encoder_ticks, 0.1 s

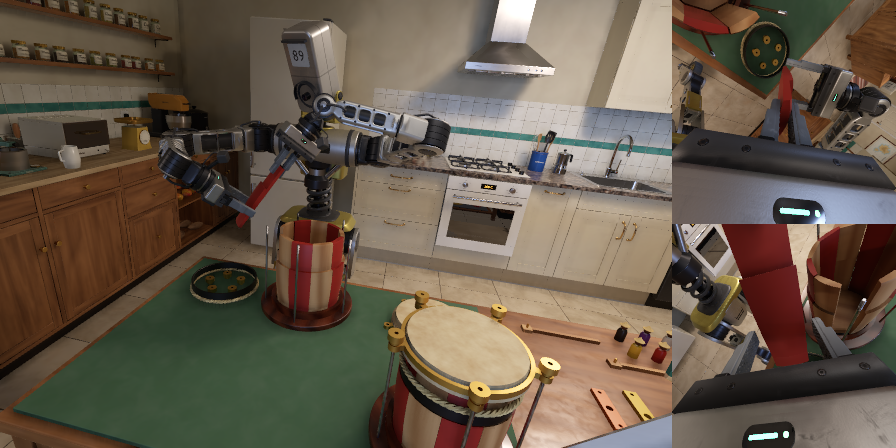R joints 87 35 -86 74 142 -91 -82, 431 -81 252, -53 64 -57, 81 58 -11, 75. L joints 111 34 -84 115 101 -66 123, 396 -13 350, 26 -51 -82, 53 -63 56, 12. Torso joints 475. Base. Camera 1272 341 572, -91 -19 -36, -23 97 8
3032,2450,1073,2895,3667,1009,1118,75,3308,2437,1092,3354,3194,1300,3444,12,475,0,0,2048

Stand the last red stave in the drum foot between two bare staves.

3040,2449,1079,2869,3669,982,1112,75,3306,2445,1093,3364,3191,1302,3445,0,475,0,0,2048
